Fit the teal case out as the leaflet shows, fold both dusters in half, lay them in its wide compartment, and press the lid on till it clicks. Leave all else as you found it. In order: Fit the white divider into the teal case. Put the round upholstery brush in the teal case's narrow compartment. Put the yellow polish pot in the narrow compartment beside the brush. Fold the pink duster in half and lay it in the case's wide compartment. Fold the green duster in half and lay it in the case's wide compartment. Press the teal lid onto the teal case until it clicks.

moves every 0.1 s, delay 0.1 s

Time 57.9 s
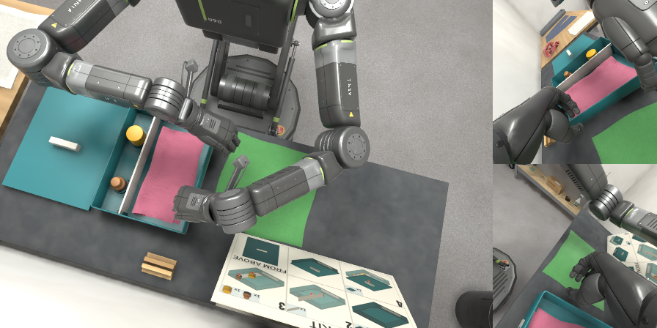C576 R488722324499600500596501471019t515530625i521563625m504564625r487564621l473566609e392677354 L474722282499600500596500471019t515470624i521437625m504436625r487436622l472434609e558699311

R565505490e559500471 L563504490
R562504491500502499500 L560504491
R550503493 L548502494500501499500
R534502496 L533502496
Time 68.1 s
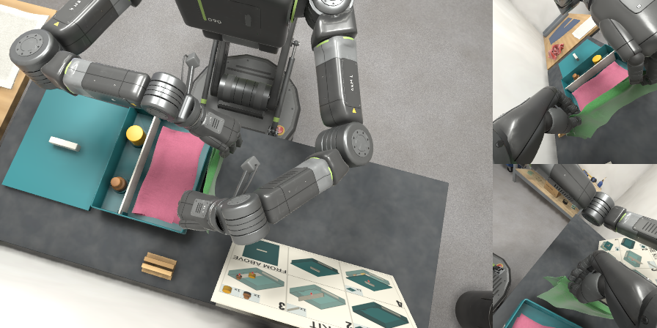C576 R488706318500600500596500472000t515541623i521554625m504553625r487549622l473551609e394673352 L475706277500600500596500472000t514457625i521443627m504444625r487450621l473448609e553689308

hold
hold
hold
hold
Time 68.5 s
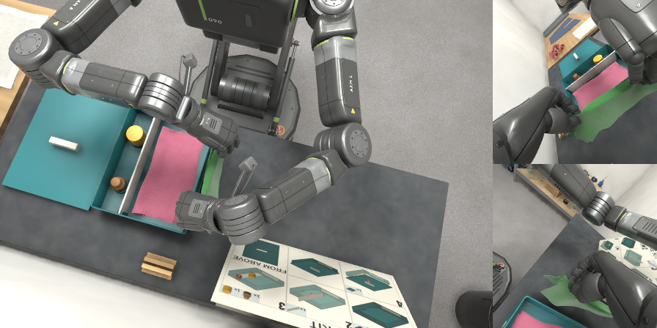C576 R487706318500600500596500472000t515541623i521554625m504553625r487549622l473551609e393673353 L475706276500600500596500472000t514457625i521443627m504444625r487450621l473448609e553690308

hold
hold
hold
hold
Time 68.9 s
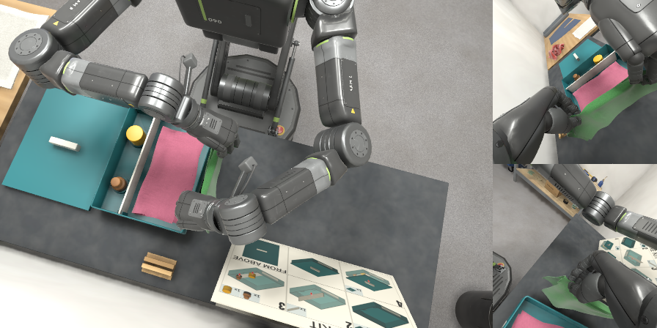C576 R487706318500600500596500472000t515541623i521554625m504553625r487549622l473551609e393673352 L475706276500600500596500472000t514457625i521443627m504444625r487450621l473448609e553690308

hold
hold
hold
hold
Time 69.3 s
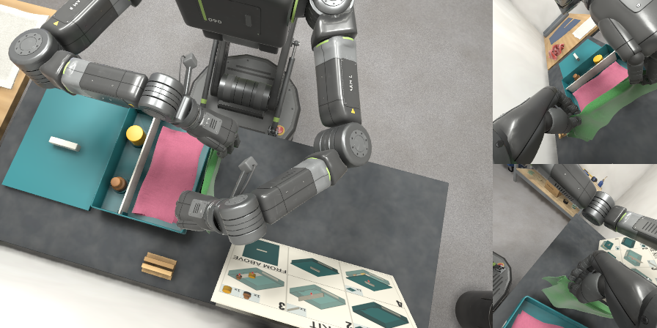C576 R487706318500600500596500472000t515541623i521554625m504553625r487549622l473551609e393673352 L475706276500600500596500472000t514457625i521443627m504444625r487450621l473448609e553690308

hold
R491507504500500499500 L491506503499499499500
R482514507500499498500 L482514506e490503500
R476519508499499497500 L476519508499500498500
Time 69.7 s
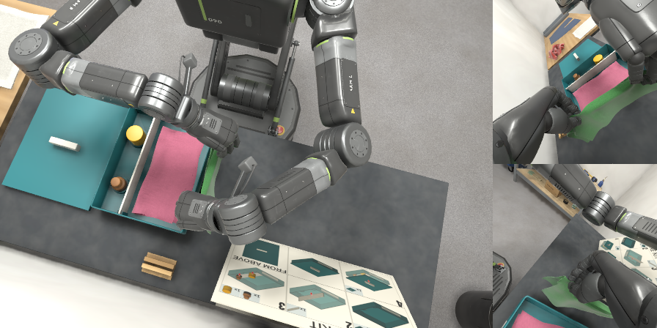C576 R486707319500600500596500472000t515541623i521554625m504553625r487549622l473551609e392674353 L474707277500600500596500472000t514457625i521443627m504444625r487450621l473448609e552690308

R475519508499500497500 L475518508499500498500
R475520508499500497500 L475519509
R475519508499500497500 L476519509499499498500
R474518508499500496500 L475518508499499497500
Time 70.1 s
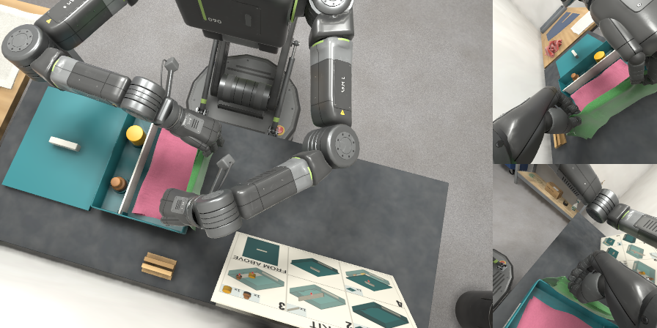C576 R476715322504600499596496473000t515541623i521554625m504553625r487549622l473551609e383681361 L464715280503600499596497472000t514457625i521443627m504444625r487450621l473448609e546692308

R474517509499500495500 L474517508499500496500
R473517509499500494500e477515533 L474516508499500496500
R473517509498500493500e479513534 L474516509498500496500
R474517508498500493500 L474516509498500496500
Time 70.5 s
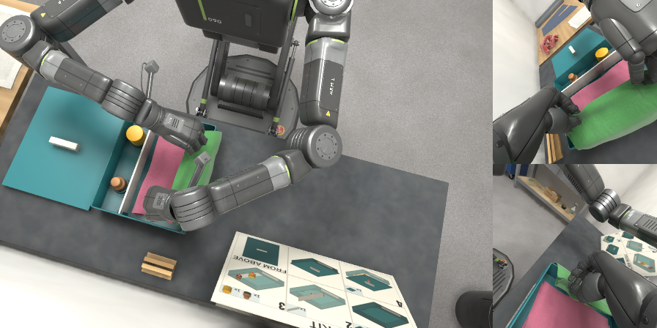C576 R466723325511599497596488473000t515541623i521554625m504553625r487549622l473551609e374688373 L454723282508600498596492473000t514457625i521443627m504444625r487450621l473448609e537694310

R475517508498500494500 L474517509498500496500
R474517508499500495500 L475517508499500497500
R475517508499500496500 L476517508499500497500
R482518506l500499500 L483517506500500499500
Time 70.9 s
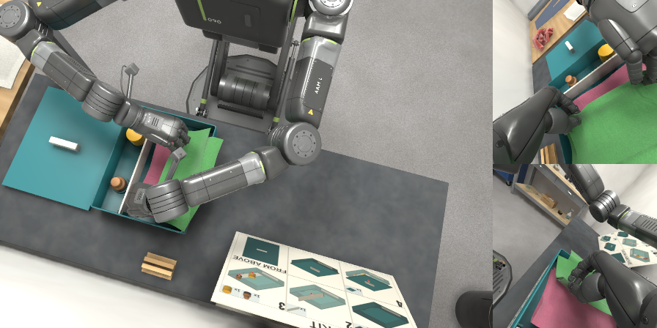C576 R455730328520598494594479473000t515541623i521554625m504553625r487549622l473551609e367693387 L443730286514599496595486473000t514457625i521443627m504444625r487450621l473448609e526694312

R489517504500500501500 L489516504500500501500
R496510502 L497511501500500502500
R500503501501500502500
L501499501
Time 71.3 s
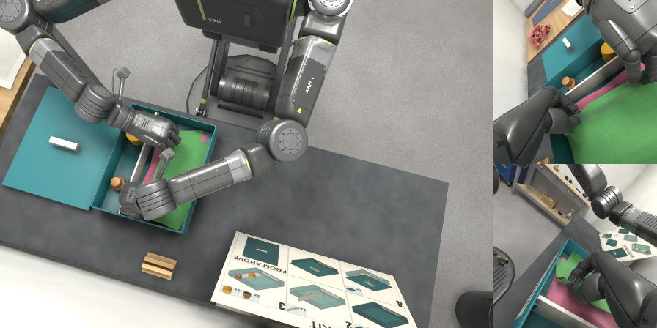C576 R449736329521598494594478473000t515541623i521554625m504553625r487549622l473550609e365696393 L437736287514599496595485473000t514457625i521443627m504444625r487450621l473448609e521696314

hold
hold
hold
R502499500499500500500
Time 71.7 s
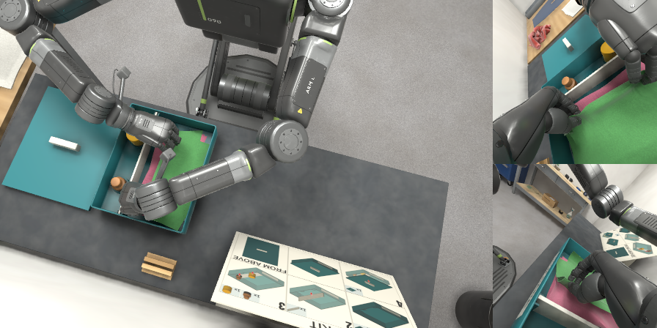C576 R449736329520598495594479473000t515541623i521554625m504553625r487549622l473550609e365695393 L437736287514599496595486473000t514457625i521443627m504444625r487450621l473448609e521697314

R503499500 L503499500
R503499500
hold
hold
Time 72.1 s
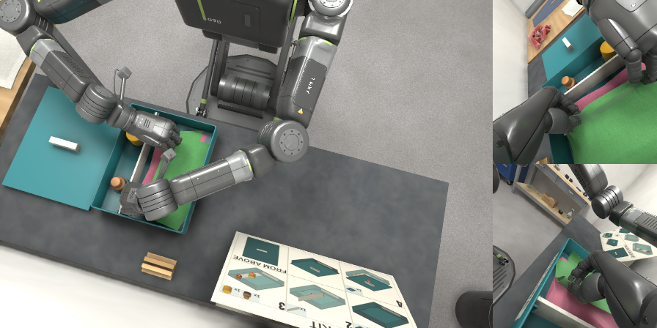C576 R450736329520598494594479473000t515541623i521554625m504553625r487549622l473550609e365696393 L438737287514599496595486473000t514457625i521443627m504444625r487450621l473448609e522697314

L501498501
hold
Rt501510496i499491497m500498499r500501500l500502500 Lt502484494i499512496m500502499r500499500l500499500
R501498501t500502499i500498499m500503500r500507500l499507500 Lt501496497i500504497m500498499r500493501l499494500
R498497501501500504500t500493501i500506499m500509500r500514501l499515501 L499497501501500503500t501508499i500496498m500494500r500489500l499488500e502498499
R494496502504500512500t500490502i500509500m500510501r501510500l500511500 L494495503502500508500t501513500i500493499m500493501r501492499l501491500
R492493503505500518500t500489502i500509500r500508499 L491492504503501512500t501514500i500493500r500492500l501493500
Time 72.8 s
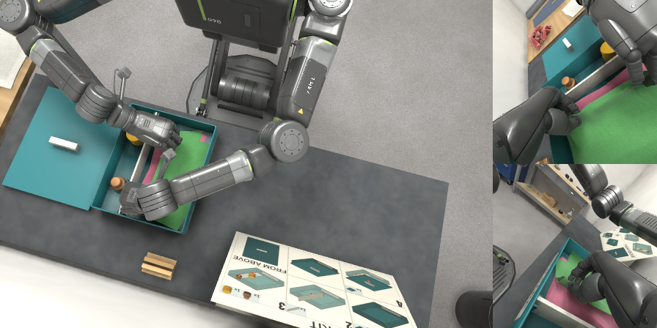C576 R449736329519598495594481473001t515540623i521555625m504556625r487555622l472557610e365695392 L437736287512599497595487473001t515458624i521443625m504441624r487444622l472443609e522697314

R492489504505500519500t500494501i500505501r500504499l501504499 L490489504504501513500t500508501l500496500
R492481503504500513500i500501500e503480487 L492482503503500509500t500502500i500499500
R494473503 L494474503
R495466502500500499500 L495466503499500500500l500499500
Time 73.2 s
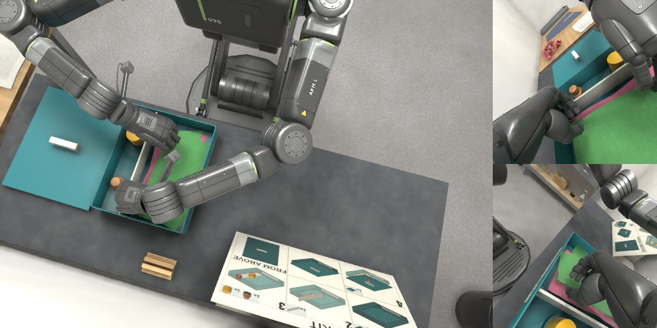C576 R445732331496600501596504473018t515530624i521564626m504563625r487563621l473565609e366688386 L433732288498600501596503472019t515470624i521436625m504436625r487437622l472435609e524699314

R496463503498500496500 L497463503499500497500
R498469502498500496500 L498469502499500497500e492475498
R500483501 L500482501
hold
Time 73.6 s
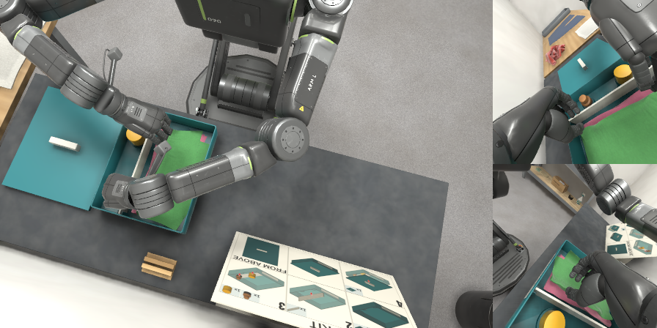C576 R443719331499600500596500472018t515530624i521563625m504563626r487564621l473566609e365684388 L431719289500600500596501472018t515470624i521436625m504436625r487437622l472434609e520690313

hold
hold
R489500500500508500500t500498500i500503500m500503500r500503500l500502500 L517497502500499500500t500503500i500497500m500497500r500496500l500497500
R477500499500517500500t500492500i500508500m500508500r500508500l500508500 L536496503500497500500t500509500i500492500m500492500r500491500l500491500
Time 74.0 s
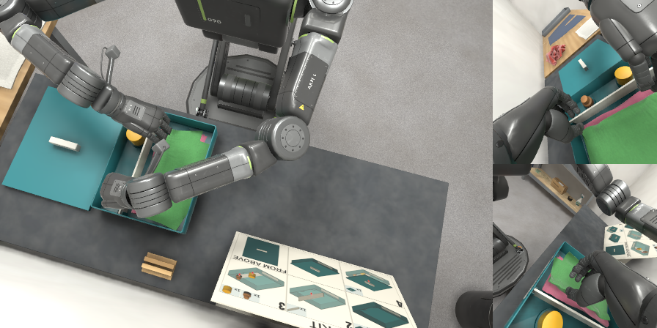C576 R443718331500600500596500473018t515530624i521563625m504563626r487564622l473566609e365683388 L431718289500600500596500472018t515470624i521436625m504436625r487437622l472434609e520689313

R464501498500526500500t500491500i500510500m500510500r500510500l500509500 L554494503500495500500l500492500
R457501497500531500500i500507500r500507500 L564493504500494500500m500495500
R451502496500535500500 L569493504500494500500t500502500e568509497
R449502496500536501500 L570494504501494500500e568506502
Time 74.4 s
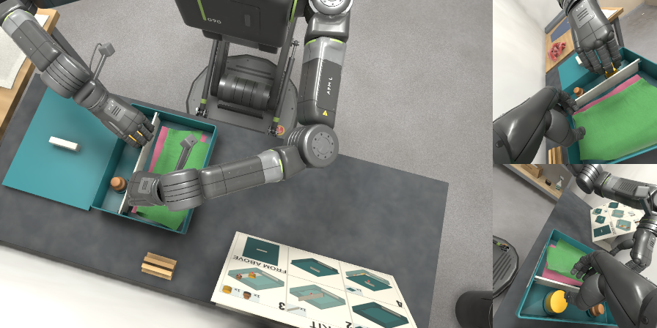C576 R430719330500600500583500444036t515522624i521573625m504573626r487573622l473575609e361682401 L449716290500600499598500478034t515478624i521429625m504429625r487428622l472426609e540694309

R450502496500535501500t500499500 L569494504501494500500
R449502496500536501500 L571494504501493500500
R450502496500536500500 L571493504501493499500
R450502496500535500500 L570493504501494499500
